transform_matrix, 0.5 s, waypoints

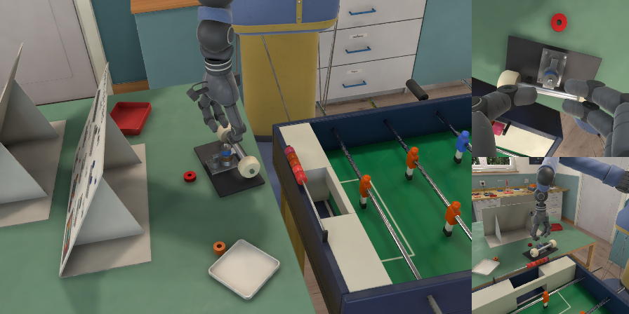R 748 -173 866, 1 0 -100, -84 -54 -1, 34, tips 0 -29 159, 15 28 160, -15 28 161. Base. Camera 1699 -81 1576, -77 -6 -64, -2 100 -6
matrix: 0.538 -0.843 0.008 0.748 -0.843 -0.538 0.004 -0.173 0.001 -0.009 -1.000 0.866; gripper: 0.034; thumb: 0.000 -0.029 0.159; index: 0.015 0.028 0.160; middle: -0.015 0.028 0.161
base: 0.000 0.000 0.000

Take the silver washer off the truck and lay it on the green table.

matrix: 0.538 -0.843 0.007 0.751 -0.843 -0.538 0.005 -0.174 0.000 -0.009 -1.000 0.822; gripper: 0.033; middle: -0.015 0.027 0.161
